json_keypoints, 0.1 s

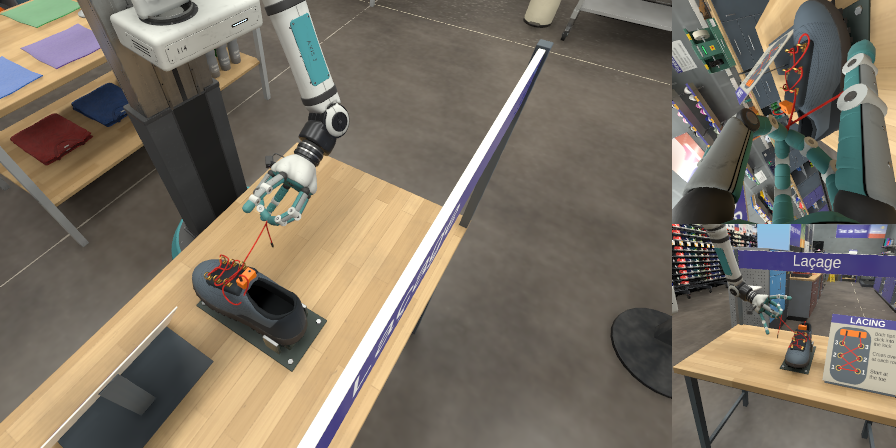R 610 -208 227, 11 -89 -45, 92 26 -29, 0, tips 0 -7 135, 101 -32 140, 6 5 136, -6 5 136, -93 -30 143. Base. Camera 1028 -482 849, -39 46 -80, 76 65 0
{"arm": {"points": [597.2, -101.1, 280.9, 601.0, -210.1, 229.9, 619.5, -205.0, 224.2], "thumb": [0.0, -7.4, 135.1], "index": [100.7, -32.5, 139.5], "middle": [5.8, 5.1, 136.4], "ring": [-6.0, 4.5, 136.4], "little": [-93.0, -30.0, 142.9]}, "base": [0.0, 0.0, 0.000]}

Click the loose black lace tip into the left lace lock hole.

{"arm": {"points": [597.2, -100.9, 280.9, 601.0, -209.9, 230.0, 619.5, -204.8, 224.2], "thumb": [0.0, -0.4, 129.8], "index": [102.2, -32.9, 138.8], "middle": [-0.1, 0.0, 130.9], "ring": [0.2, 0.3, 131.8], "little": [-93.1, -30.1, 142.8]}}
